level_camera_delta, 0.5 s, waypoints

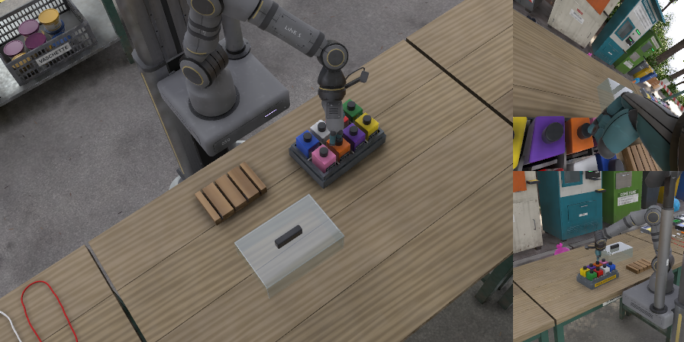R 82 1175 788, 2 100 -1, -9 -1 -100, 0, tips 18 37 67, 16 33 101, 5 37 63. Base. Camera 1285, -9 85 51, 99 10 0

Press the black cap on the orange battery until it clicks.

R498514507501500502500t500500500i497512505m500500500 B500500500
